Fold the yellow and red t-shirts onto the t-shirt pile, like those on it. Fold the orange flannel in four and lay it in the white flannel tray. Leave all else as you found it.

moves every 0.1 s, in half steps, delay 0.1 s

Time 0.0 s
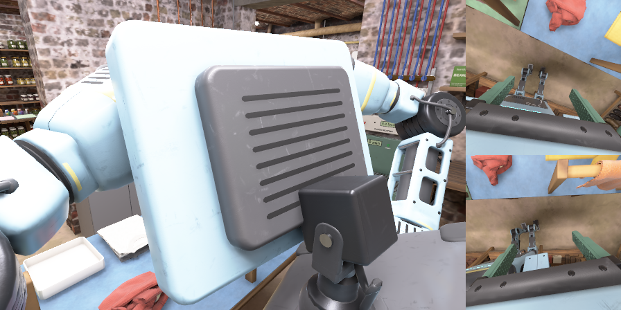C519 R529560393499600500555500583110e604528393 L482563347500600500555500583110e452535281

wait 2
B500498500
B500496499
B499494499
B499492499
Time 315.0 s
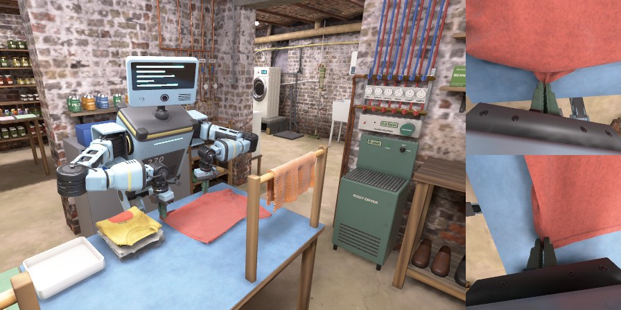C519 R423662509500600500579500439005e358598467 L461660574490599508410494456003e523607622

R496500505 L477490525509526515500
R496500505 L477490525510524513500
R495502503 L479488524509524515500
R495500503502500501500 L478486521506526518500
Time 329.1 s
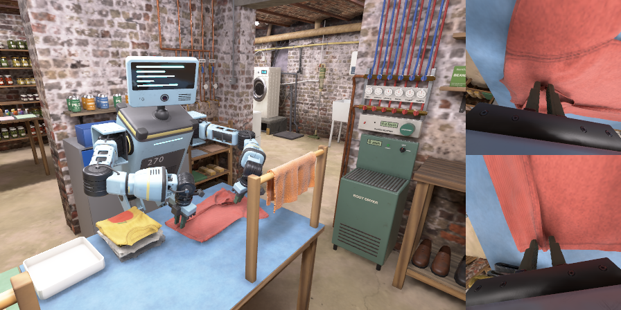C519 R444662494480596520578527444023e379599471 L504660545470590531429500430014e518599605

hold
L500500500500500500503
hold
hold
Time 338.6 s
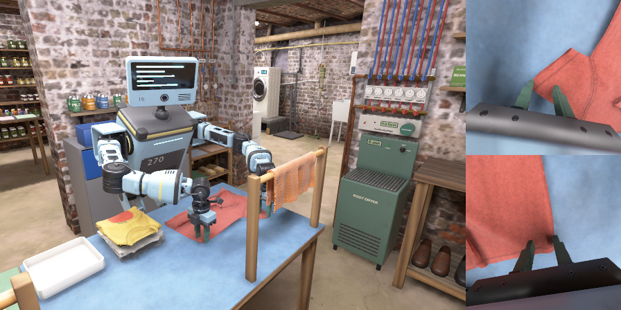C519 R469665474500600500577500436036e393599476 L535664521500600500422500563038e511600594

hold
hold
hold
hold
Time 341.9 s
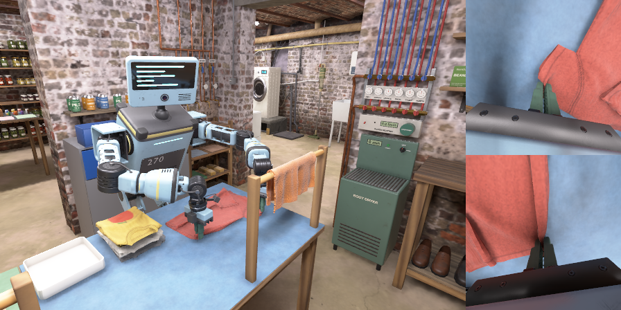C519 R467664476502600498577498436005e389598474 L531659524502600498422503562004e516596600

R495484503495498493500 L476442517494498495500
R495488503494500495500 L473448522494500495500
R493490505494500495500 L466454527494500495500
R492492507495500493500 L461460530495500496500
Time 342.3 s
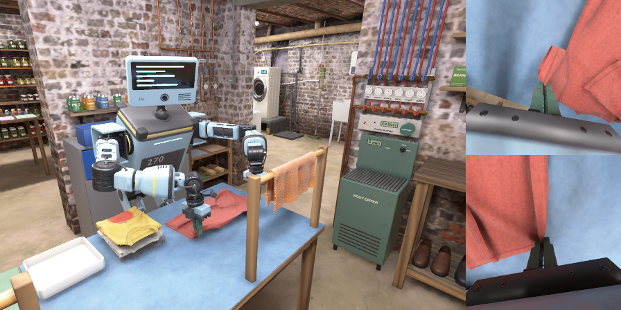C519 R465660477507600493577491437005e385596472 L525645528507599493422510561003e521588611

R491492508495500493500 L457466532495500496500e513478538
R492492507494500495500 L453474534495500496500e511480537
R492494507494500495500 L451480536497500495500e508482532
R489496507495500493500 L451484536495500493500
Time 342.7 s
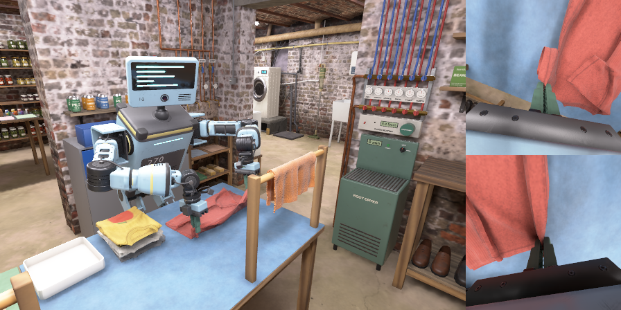C519 R464658478511599489577484438005e382595471 L515638536511599489422516561003e523584619

R489500507497500495500 L450492537494500495500
R489502507495500496500 L450502537495500496500
R491500508494500495500 L450506537495500496500
R491502508495500493500 L452514538495500496500
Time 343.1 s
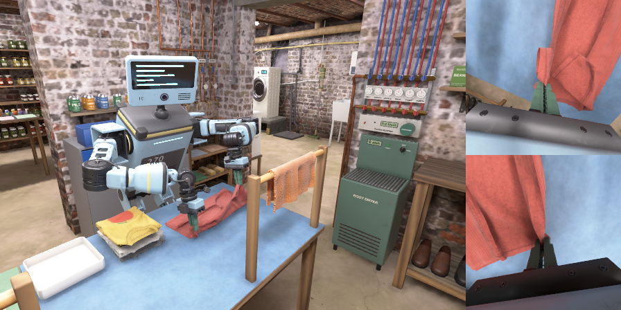C519 R461658480515598485576479439005e378594470 L504637544516598484423522560003e525583625

R491502508495500493500 L453518537495500493500e503500515
R491504505494500495500 L454526535495500493500
R491506505494500495500 L457532532494500495500
R493508505495500493500 L463542527494500495500
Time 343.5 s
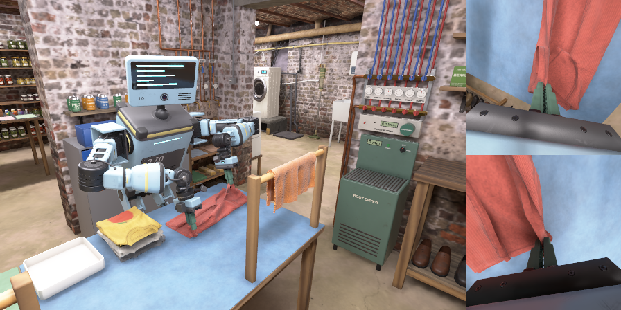C519 R460658481519596481575473440005e376595470 L495640552520596481424528559003e525584627

R495510506495500493500 L469548524495500493500
R495512503492500494500 L475556519495500493500
R496512502492500494500 L482556514494500495500
R499508502497500495500 L488546508494502495500
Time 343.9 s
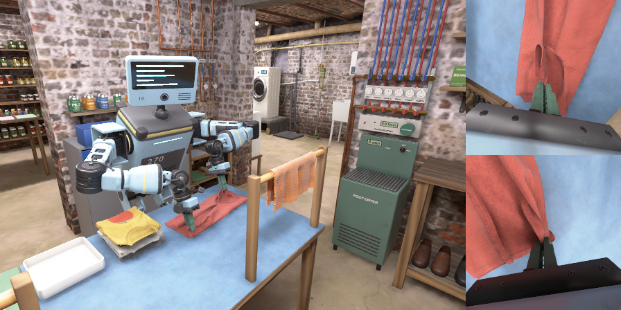C519 R458660482524594476574466441005e374596469 L488651557524594476425534557003e526590627

R500506500498500496500 L493536505e498514493
Re500498500 L498520503498500499500e499504494
Le498504499
R500498500
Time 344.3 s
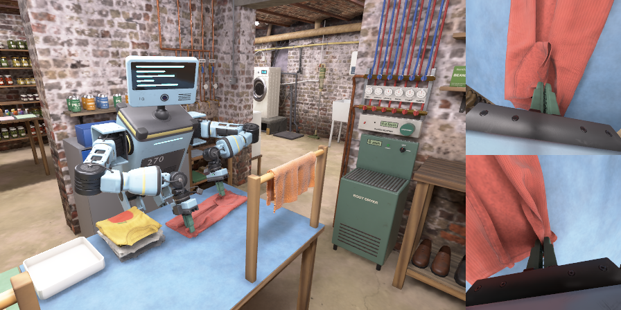C519 R458662482527593474573463442005e373597469 L486659558526593473426537557003e525594627

hold
hold
hold
R500500500502500504504 L501500498503500502510
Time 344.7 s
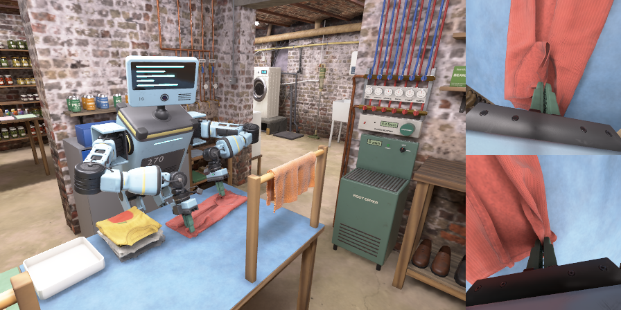C519 R458662482527593474573463442005e373597469 L486659558526593473426537556003e525595627

R501500498505500507516 L501500498506500505518
R504498498510500510500 L501500498510500510500
R502498497514500514513 L501500498514500514515
R501498498516500515500 L503500500516500515500
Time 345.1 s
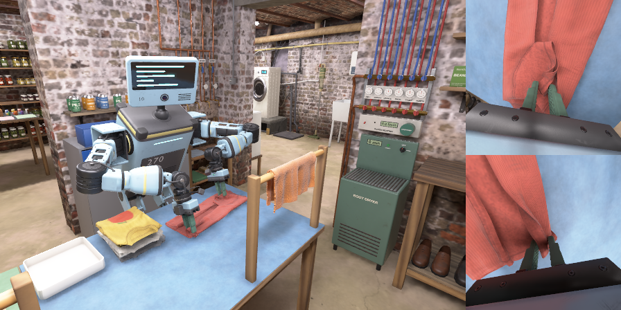C519 R458662482519596481575473440033e375596469 L486659558519596481424527559035e525594627

R501498498514500514507 L502500501514500514508
R503500500511500512500 L500500500511500512500
R501500498508500509500 L500500500508500509500
hold
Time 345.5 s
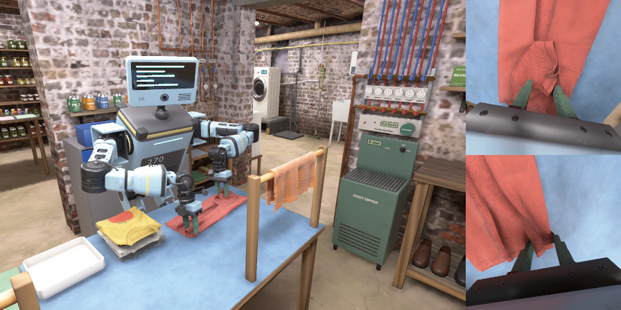C519 R459662482511599490577486438040e378596470 L487659558511599489422515561043e525594626

hold
hold
R499500502503500505500 L499502502505500504500
R497502500510500510497 L497502500510500510500
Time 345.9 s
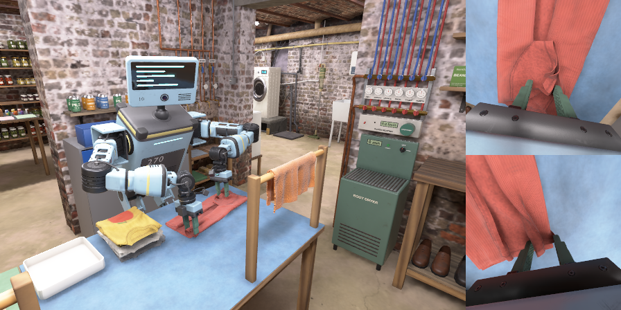C519 R459662482510599491577486438040e379596470 L487659558510599490422514561043e525594626

R497502500514500514496 L496504502513500516500
R496502502516500518500 L495504503518500519497
R496502505519500521500 L493504505521500519500
R494502508521500519485 L490502510519500518490
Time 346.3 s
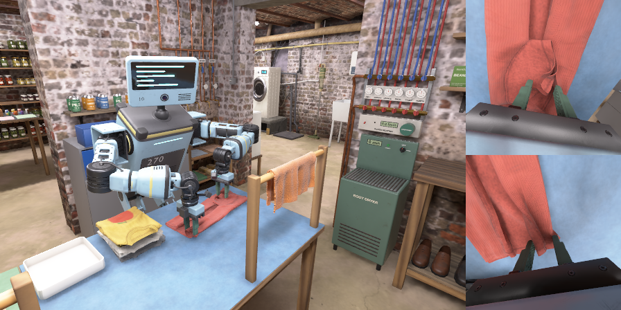C519 R458662482496600504578506437036e384597472 L485660559496600504421494561040e525595624

R478502518516500515500e508500503 L470502525516500515490e499500494
R463502527511500512490 L452502538513500513490
R462500526507500508500 L450502537508500509500
R471502520503500505504 L462502529
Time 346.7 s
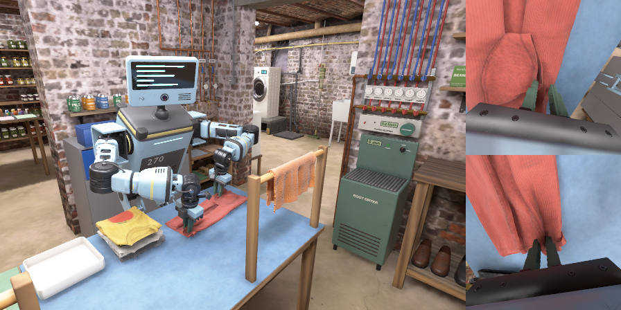C519 R452662486487598513577518438012e384597472 L478660565487598513422481560023e525596623

R486500512 L480500515502500501500
R495500503502500501500
R500500500
hold
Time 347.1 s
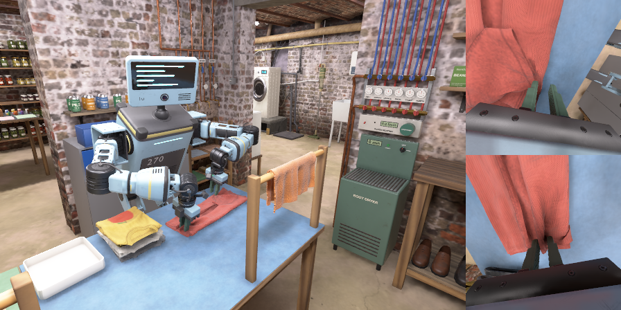C519 R449662489485598515576521439016e382598471 L475660568486598514423480560023e525597624

hold
hold
R499484502498500499505 L496482502498500499505
R498464503497500498513 L495462503497500498510
R495446503494504495500 L497444500495504496500
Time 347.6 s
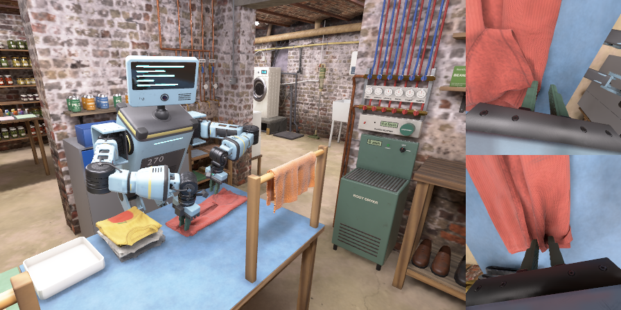C519 R449659489486598514577519439029e381596471 L474656568487598513423481560033e525595624

R491436505492510494506e478462493 L499434492494508495504e499458494
R483432509491518495500 L504432472491514495500e495456483
R477434513492522497505 L508434455491520495504e491458473
R475438516492522497500 L512436443492520494500e489464466
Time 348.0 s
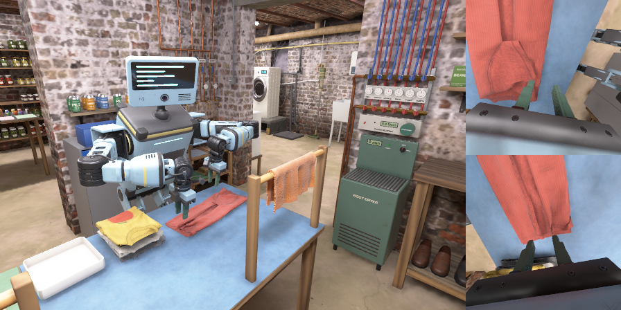C519 R446644491492599509569512429040e375588469 L475642563491599508429488569041e524586621

R475442516492518497500 L512440440494516495500
R479454514495514496500 L510454452495512496500
R485466509497510498500 L508468468497508498500
R492482504 L504484482
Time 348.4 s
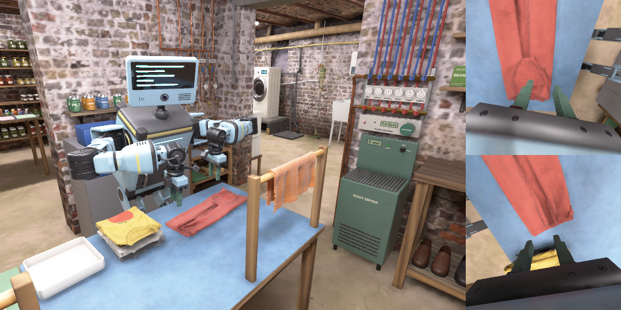C519 R442634494495600505561507421040e371583469 L477632553495600506435493576041e522581615

hold
L500500500
hold
B500500499
B500502491
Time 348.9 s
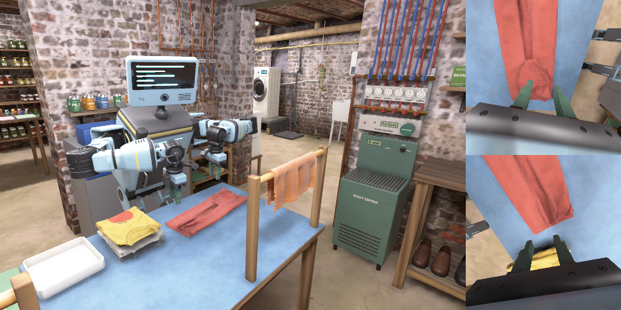C519 R441633494495600505561507421040e370582469 L477630551495600505436493576041e521580613

B500504476
B500507459
B501510446
B501511438
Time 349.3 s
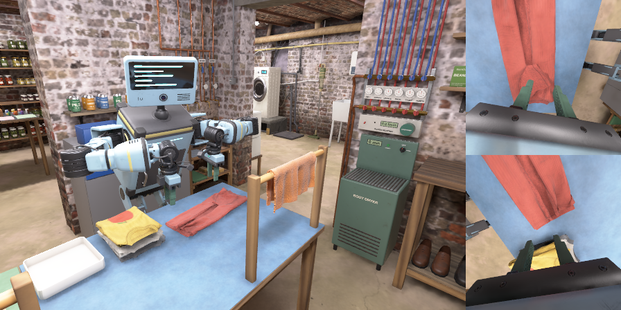C519 R434633492496600505555507417040e362582471 L474630546495600506441493580041e522580605

B501512434
B501512435
L500500500 B501510441
B500508452
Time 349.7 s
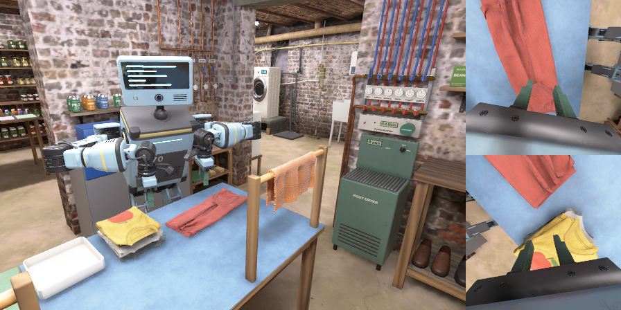C519 R415633488497600506538507408040e339582482 L464630534497600506458493590041e523580582

B500506468
B500503485
hold
hold
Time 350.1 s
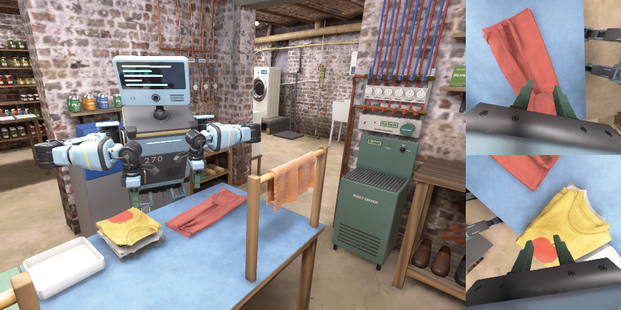C519 R404633488498600506527507404040e328582490 L458630528497600507468493594041e522580570

hold
hold
R511500506498506499500 L504500485500508500500
R521500512498514499503 L509502469499516502503
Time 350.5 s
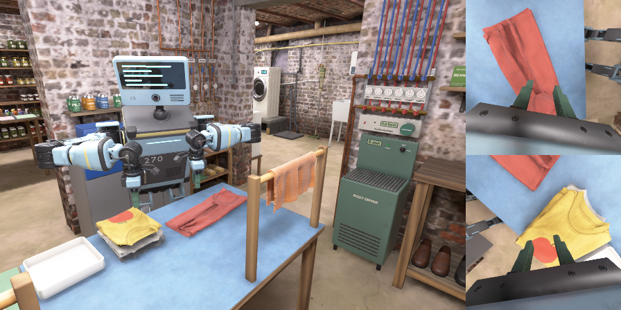C519 R404633488498600506527507404040e329582490 L458630528497600507468493595041e521580570

R532502518497522498500 L513504452498522503500
R541504522494528498500 L514506440498530503500
R543504524494530498500 L514508437498534503500
R541504519495530496500 L513510439496532502500
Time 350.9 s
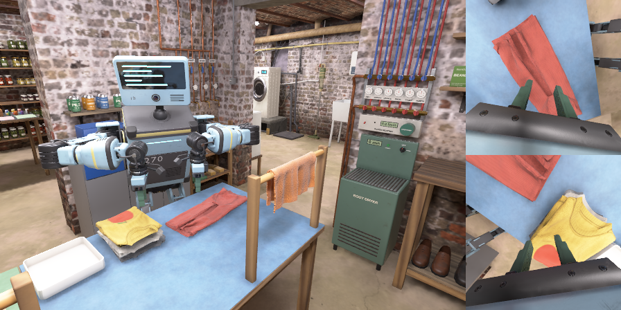C519 R412633492500600503510503401043e336582489 L461631517496600506488493599044e518583566

R539506518495530496500 L509510443496532502500
R535508517494530498500 L505512448498534503500e478504480
R533508516494530495500e528492500 L503514454498534503500
R533508513494530495500 L498516458496532502500
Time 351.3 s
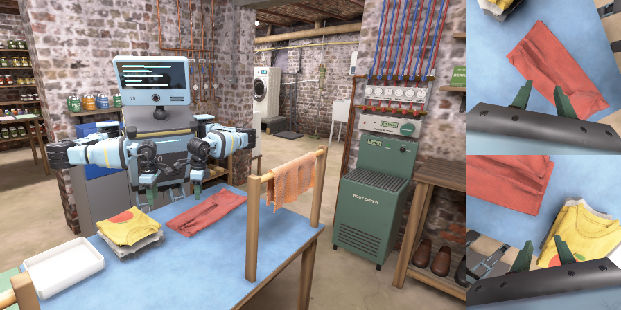C519 R419635496502600500489500401043e341582488 L463633506495600506510495599044e514584562

R534512515495532496500 L492520458496532502500
R534520515498534496500 L489526459498534503500
R536530513499532494500 L487532459500534503500
R534540512499532494500 L485540460500532503500
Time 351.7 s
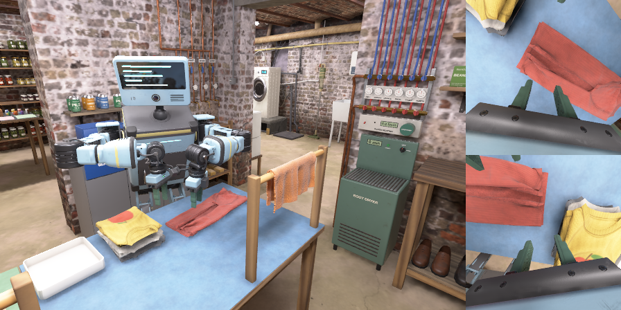C519 R428638499505600495462497407043e350583488 L461639495494600506538497592044e506588555

R531546509499534494500 L486546466499532504500
R527550508499532494500 L486548469498532503500
R521542506500524497500e522516502 L489542476498526503500
R514532501500518497500 L491530485499518502500
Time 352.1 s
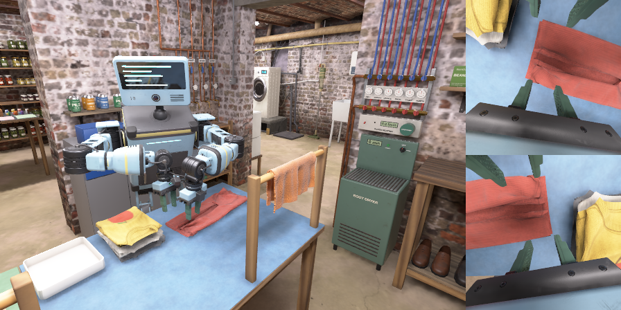C519 R434648501507600493443498418043e355587488 L458647488493600507557498582044e500593552

R507516501500510497500 L495514493500510500500
L497506498
hold
R500500500
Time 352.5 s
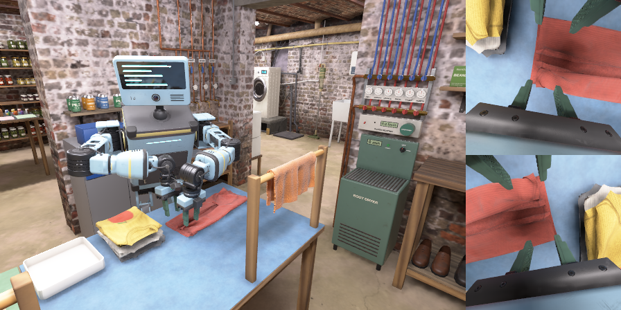C519 R436652501508599493436499423043e357589489 L457652486493599508564498577044e497595550

R500502500
R500508497 L499508502
R500516497 L497516500
R501526496 L496526499
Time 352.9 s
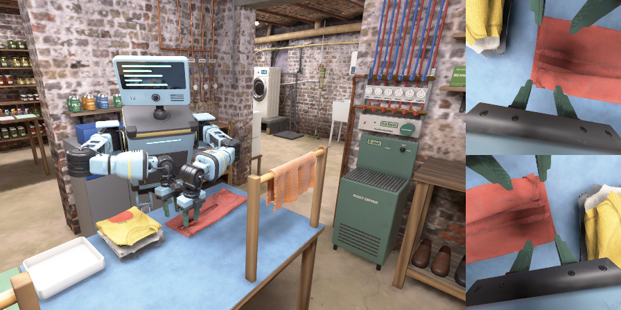C519 R436654501508599493436499423043e357590489 L456653486493599508564499577044e497596550

R501532496 L496532499
R500536497 L497536500
R500534500 L499534502e500512503
R500526500 L500528500e500508503
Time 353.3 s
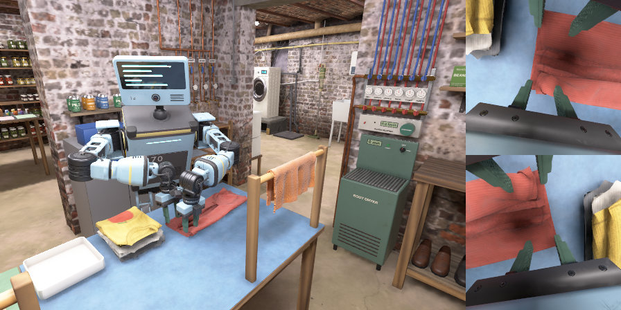C519 R436660501508599493436499423043e357593489 L456660486493599508564499577044e496599550

R500520500 L500520500e499510502
R500510500 Le499506502
R500504500 L500504500
hold
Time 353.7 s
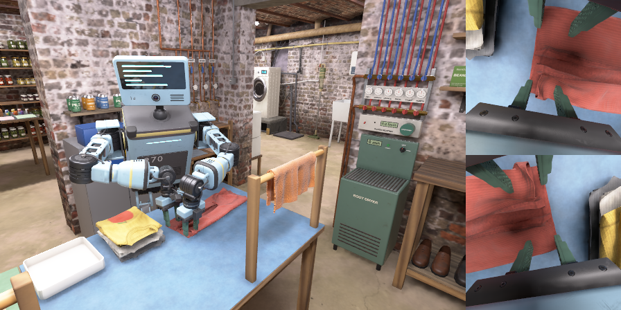C519 R436664501508599493436499423043e357596489 L456663486493599508564499577044e495601550

hold
R500502500 L500502500
R500506500 L500504500
hold
hold
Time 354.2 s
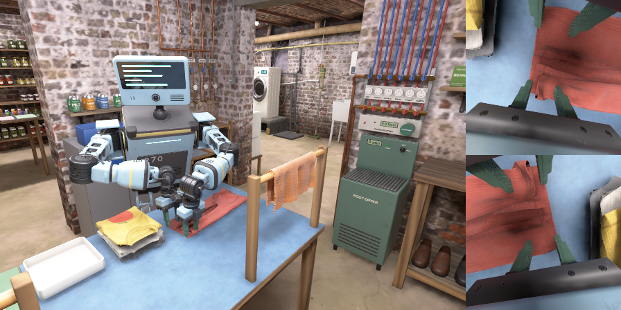C519 R436664501508599492436499423043e357596489 L456664486493599508564499577044e495601550

hold
R500504500500500500494 L500504500499500502494
hold
hold
L498504499500500500500
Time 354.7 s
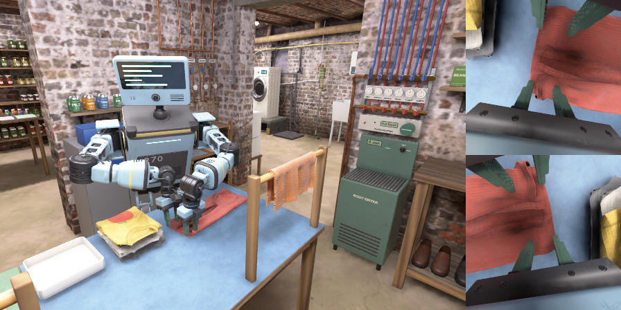C519 R436664501508599492436499423038e357596489 L456664486493599507564499577038e496601550

R500504500500500500495 L498504499500500500495
hold
hold
R501504498502500501495 L500504500500500500495
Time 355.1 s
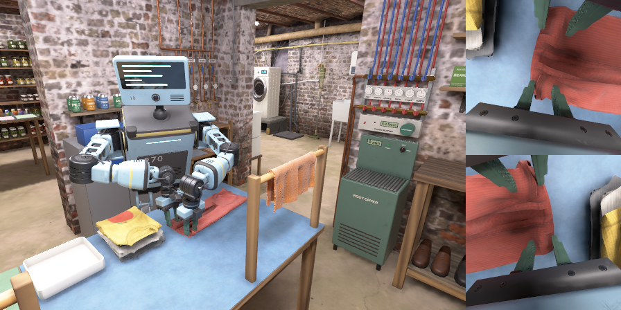C519 R436664501508599492436499423033e357596489 L456664486493599507564499577033e495601550

hold
hold
hold
R498504499500500500495 L498504499499500502495
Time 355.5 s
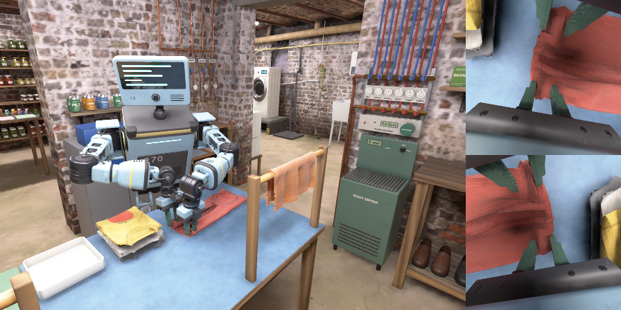C519 R436664501507599493436499423028e357596489 L456664486493600507564498577028e495601550

hold
R500504500
hold
R500504500500500500494 L500504500502500501494
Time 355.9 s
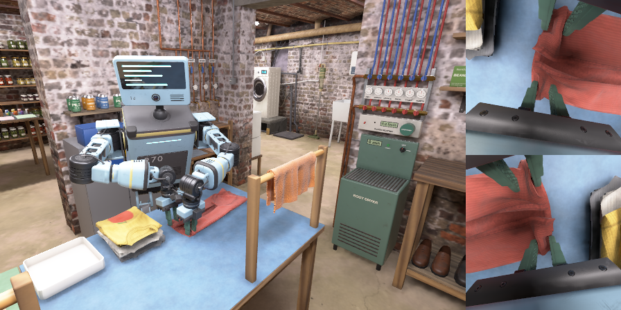C519 R436664501508599493436499423024e357596489 L456664486493600507564499577024e496601550

hold
hold
hold
R498504499500500500495 L500504500500500500494
hold
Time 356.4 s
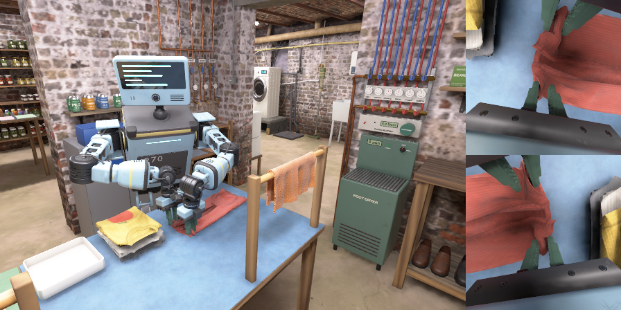C519 R436664501508599493436499423014e357596489 L456664486493599508564499577014e495601550

hold
R500504500
R500504500500500500495 L500504497499500502496
hold
L500504500
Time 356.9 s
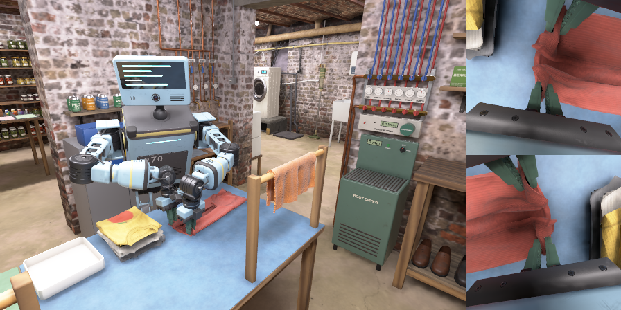C519 R436664501508599493436499423011e357596489 L456664486493599507564499577010e495601550

hold
R498504499502500501496 L500504500500500500496
hold
hold
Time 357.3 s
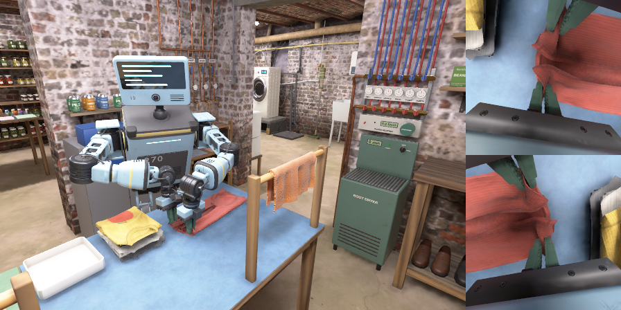C519 R436664501508599493436500423008e357596489 L456664486493599507564499577007e496601550

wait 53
R498492499498500503500 L501492498499500502500
R497476498496500505500 L500476497498500503500
R498458496495500503500e506466499 L500458497496500505500
R498444496493502505500 L497444498495500506490e516470505
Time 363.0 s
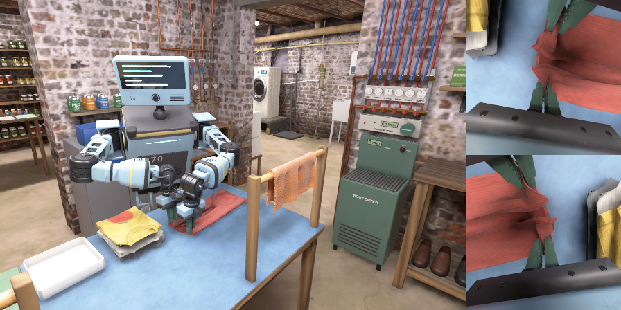C519 R435662500506599492436497423007e358594489 L456661486492599506564501577006e497600551

R497438498494502508500 L495438496493500505500
R497436495494500508500 L495436493492500507500
R495440493492500507500 L495440493494500508500
R496438492492500507500 L496438492494500508500
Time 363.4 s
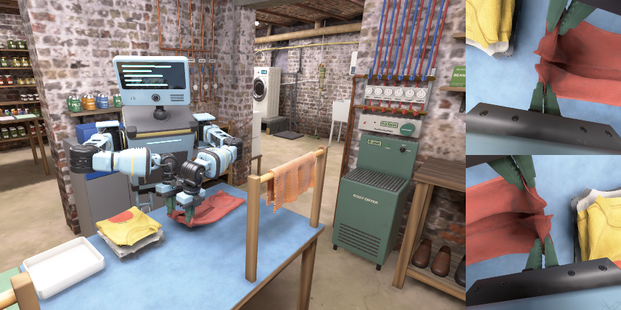C519 R435647499501599486436490424007e360583489 L455646485486599501563508577005e500593552

R495438493494500508500 L495438493494500508500
R495438493495502506500 L495440493495498506500
R495440493493502505500 L495438493493498505500e503468502
R495440493492500507500 L495438493492500507500e505466504
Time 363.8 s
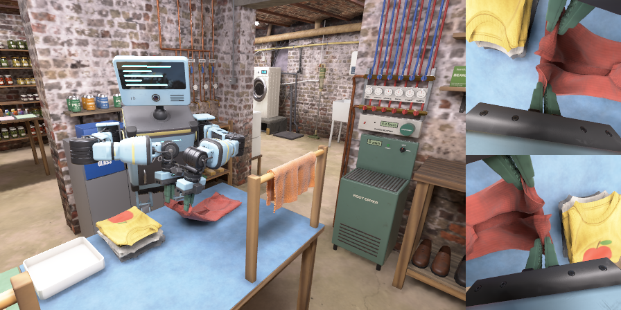C519 R434633498496598482436483425007e361575491 L454633483481598496562515577005e501587553

R495440493494500508500 L495438493492500507500
R495438493494500508500e506458512 L495438493494500508500
R495438493492500507500e504456514 L497438495495500506500
R497440495493500505500e504460514 L497440495495500506500
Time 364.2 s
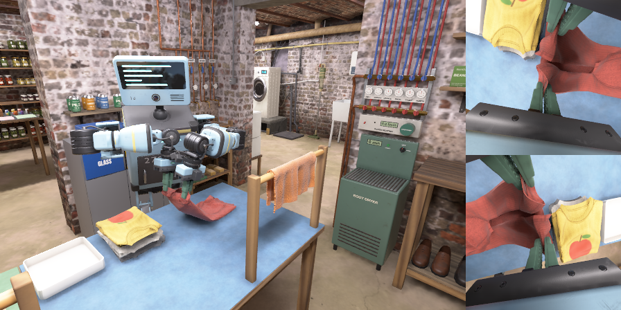C519 R432619497491597476437476426007e362566493 L453619482476597491561522576005e502581553

R498450496496500505500e503458515 L497450495493500505500
R497466495496502505500e502458517 L498466496
R498484496e500476510 L498482499499498502500
hold
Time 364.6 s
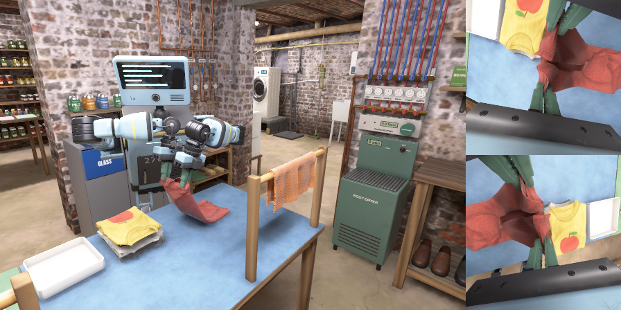C519 R432610496488596473438472427007e363559496 L452609481474596488561526575005e501578554

R500500500 L500500500499500502500
hold
hold
hold
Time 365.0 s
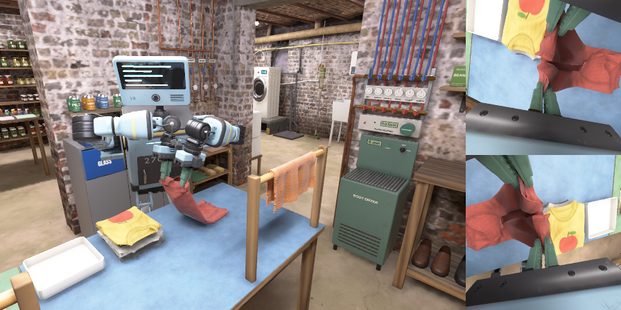C519 R432609496488596473438472427007e363559496 L452609481473596488560527575005e502578554

hold
hold
R498510496498500503500 L497512495499500502500
R495522493496500505500 L493524492495500503500
R492536491492500507500 L493536489492500507500
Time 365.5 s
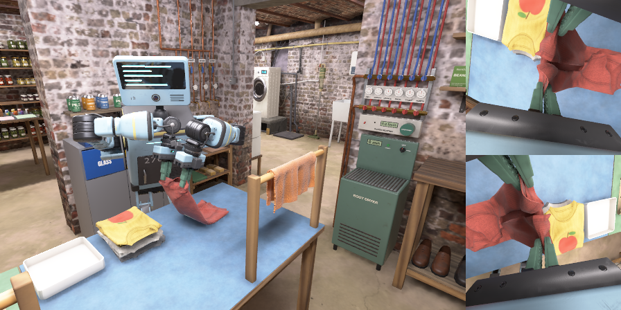C519 R431612495486595472438470427007e363560496 L451612481472595486560529575005e502580554

R493546489491500508500 L495544491491500508500
R495550493492500507500 L495550493493500509500
R497552498492500507500 L498552496494498508500
R498550499493500505500e517516498 L500552497493498505500e518530509
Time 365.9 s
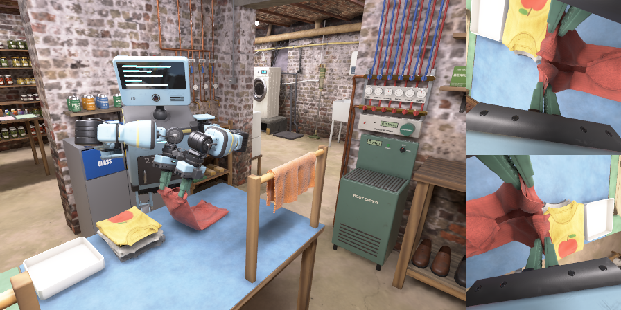C519 R430621493482592467440462429007e365563495 L450621479467592481558536573005e505586555

R500548500495500506500e518514499 L502548501493500505500e520528513
R510532513498500503500 L512532514e525520517
R523514529 L522516527500500500500
R529504538502500497500 L529504538
